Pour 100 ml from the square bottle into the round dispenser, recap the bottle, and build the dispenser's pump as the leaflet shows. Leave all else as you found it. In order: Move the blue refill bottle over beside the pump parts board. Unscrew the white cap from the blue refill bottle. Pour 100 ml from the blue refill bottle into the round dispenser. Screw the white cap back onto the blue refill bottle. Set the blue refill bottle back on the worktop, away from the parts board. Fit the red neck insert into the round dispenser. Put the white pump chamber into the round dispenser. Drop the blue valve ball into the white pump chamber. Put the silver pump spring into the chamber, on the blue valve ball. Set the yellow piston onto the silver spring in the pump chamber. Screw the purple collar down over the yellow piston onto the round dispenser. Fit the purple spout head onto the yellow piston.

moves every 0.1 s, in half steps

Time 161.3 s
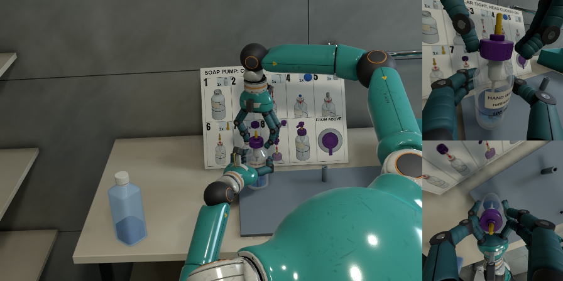C528 R519701626499600501592501461047t500468645i512532647m488532647e588646598 L518716627547509588588500453047t500534645i512470646m488468646e473737507

R500500500500430500500e500498500
R500500500500468500500
hold
hold
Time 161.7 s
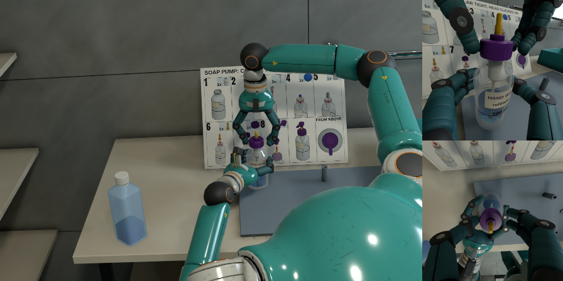C528 R519700626499600500600501492047t500468645i512532647m488532647e588646598 L518716626547509588588500453047t500534645i512470646m488468646e473737507

hold
Rt500504500i500495500m500495500
hold
Rt500504500i500495500m500495500
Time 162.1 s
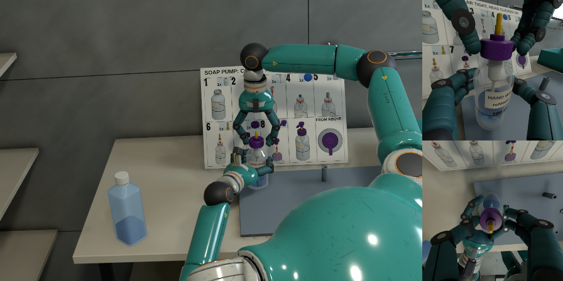C528 R519701626499600500600501492042t500470645i512529647m488528647e588646598 L518716626547509588588500453047t500534645i512470646m488468646e473737507

Rt500499500i500495500m500495500
Ri500495500m500495500
Ri500495500m500495500
Ri500495500m500495500
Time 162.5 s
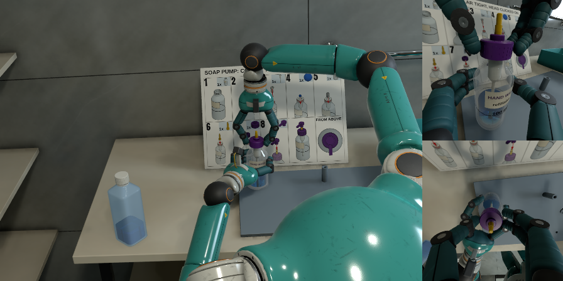C528 R519701626499600500600501491038t500469645i512524647m488524647e588646598 L518716626547509588588500453047t500534645i512470646m488468646e473737507

Ri500495500m500495500
Ri500495500m500495500
Ri500495500m500499500
Ri500498500
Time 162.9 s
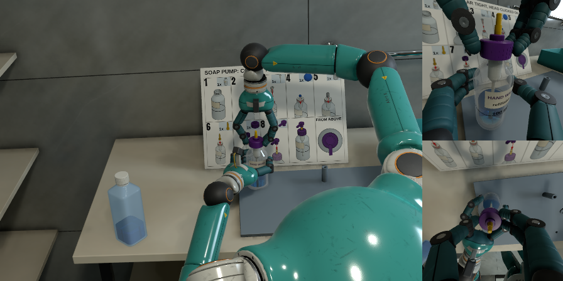C528 R519701626499600500600501491034t500468645i512519647m488520647e588646598 L518717626547509588588500453047t500533645i512470646m488468646e473737507

Rt500512497i500492497m500490497
Rt500524493i500484493m500482493
Ri500483493m500481493
Rt500523493m500481493
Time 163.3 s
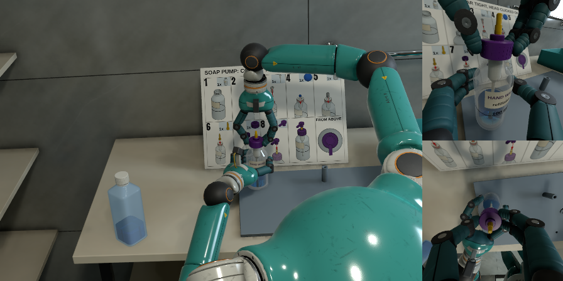C528 R519701626499600500600501491030t500471645i512517646m488518647e588646598 L518717626547509588588500453047t500533645i512470646m488468646e473737507

Ri500483494
hold
hold
R500500500500524500500
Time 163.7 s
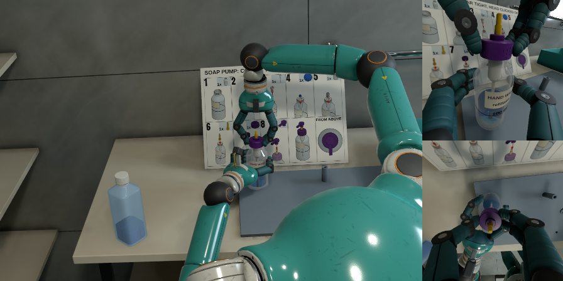C528 R519701626499600500600501491030t500471645i512517647m488518647e588646598 L518717626547509588588500453047t500533645i512470646m488468646e473737507

R500500500500550500500
R500500500500576500500
R500500500500598500500
R500500500500606500500
